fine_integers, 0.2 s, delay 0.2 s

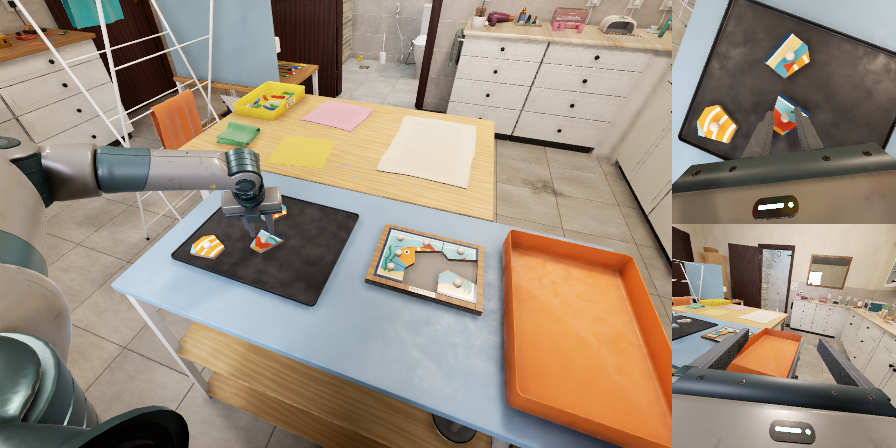R 339 -449 272, 93 36 -7, 36 -93 -3, 128. L 589 483 52, 27 19 -94, 57 -82 -1, 38. Base. Head 26 43. Camera 127 37 638, 66 32 -68, 44 -90 0
33929,-44903,27234,-20911,-3609,-19348,12800,58859,48341,5157,-28579,-9002,-4845,3764,0,0,0,4526,7437

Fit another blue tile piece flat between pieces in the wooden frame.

33923,-44880,27244,-20899,-3607,-19357,12800,58813,48184,3371,-28583,-9003,-4844,3764,-1,-1,-2,4505,7439
